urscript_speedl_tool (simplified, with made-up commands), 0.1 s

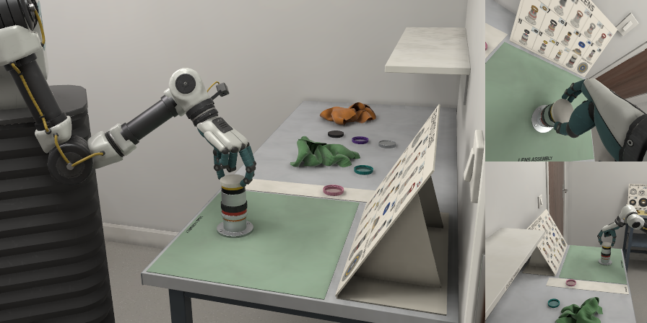R -36 473 1193, 1 100 1, 81 0 -59, 51, tips 15 12 125, 24 78 126, 6 79 125, -10 42 57, -22 42 52. Base. Camera 604, -1 34 94, 100 3 0

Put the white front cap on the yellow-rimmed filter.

speedl(in_tool([-0.002, -0.001, 0.014, 0.00, 0.00, 0.00]), a=5)
rq_move(159)
set_thumb([0.000, 0.000, 0.000])
set_index([0.000, 0.000, 0.000])
set_middle([0.000, 0.000, 0.000])
set_ring([0.000, 0.000, 0.000])
set_little([0.000, 0.000, 0.000])
set_base([0.000, 0.000, 0.00])
